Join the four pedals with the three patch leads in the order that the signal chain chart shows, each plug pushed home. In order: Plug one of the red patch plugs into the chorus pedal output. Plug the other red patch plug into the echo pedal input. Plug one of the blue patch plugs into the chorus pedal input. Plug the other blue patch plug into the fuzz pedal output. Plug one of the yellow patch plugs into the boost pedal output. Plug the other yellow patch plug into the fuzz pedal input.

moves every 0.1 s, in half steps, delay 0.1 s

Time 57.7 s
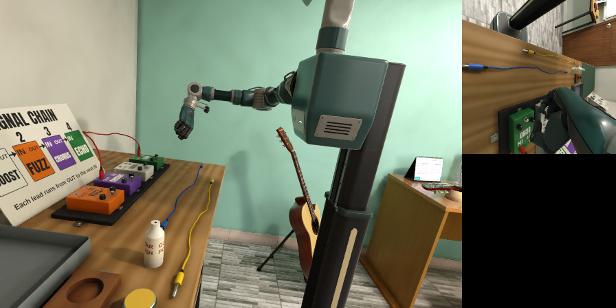C515 R447562532443582498552534422007t518531606i518563608m506543574r490540566l478539560e539511555

R554520518534466460500
R554522518532466462500
R554524518532466462500
R553528516534468463500
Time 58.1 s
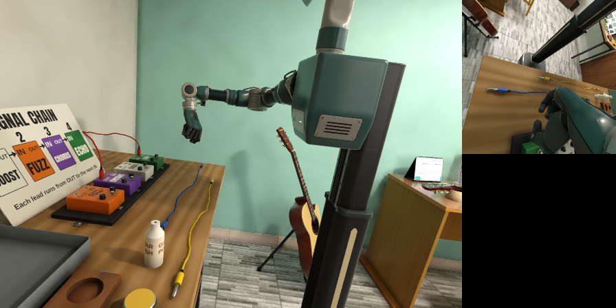C515 R460567537467594508578532446007t518531606i518563608m506543574r490540566l478539560e533512553

R552534515534468463500
R547544514532466462500e470504486
R540552513531468463500e464502483
R529562510527472471500e461504480
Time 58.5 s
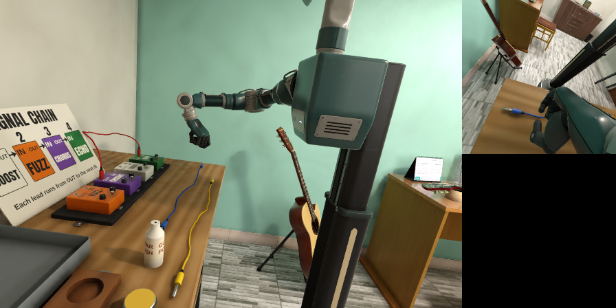C515 R471575541488596524595519473007t518531606i518563608m506543574r490540566l478539560e529514550

R517570502522476476500e458512475
R508562500516484482500e456512473
R504548498512488487500e461510475
R501528499508494494500e477506484
